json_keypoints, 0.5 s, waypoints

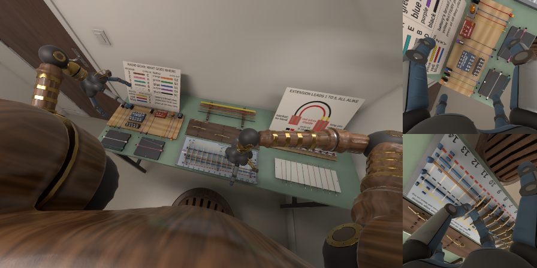R 395 -100 876, 0 0 -100, -2 100 0, 0, tips 0 -8 179, 131 0 168, 0 10 179, -138 0 165. L 520 633 1063, 21 -27 -94, -37 -91 18, 195, tips 0 110 179, 110 0 179, 0 -110 179, -110 0 179. Base. Camera 100 20 1635, 48 13 -87, 25 -97 0
{"right": {"points": [395.2, -100.5, 996.1, 395.2, -110.5, 876.1, 394.8, -90.5, 876.1], "thumb": [0.0, -8.4, 179.3], "index": [131.1, 0.0, 168.2], "middle": [-0.1, 10.4, 179.3], "ring": [-137.9, 0.0, 164.6]}, "left": {"points": [494.8, 665.6, 1175.5, 480.1, 534.7, 1082.5, 559.3, 731.2, 1043.1], "thumb": [0.0, 109.8, 178.8], "index": [109.7, 0.0, 178.8], "middle": [0.0, -109.8, 178.8], "ring": [-109.8, 0.0, 178.8]}, "base": [0.0, 0.0, 0.000]}

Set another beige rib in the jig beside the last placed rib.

{"right": {"points": [395.9, -102.5, 974.1, 395.6, -112.4, 854.1, 395.3, -92.4, 854.1], "thumb": [0.0, -4.2, 176.8], "index": [131.1, 0.0, 168.1], "middle": [-0.1, 4.9, 176.3], "ring": [-138.6, 0.0, 164.1]}, "left": {"points": [494.6, 665.5, 1175.6, 480.0, 534.6, 1082.5, 559.1, 731.0, 1043.2]}, "base": [0.6, -0.4, 0.000]}
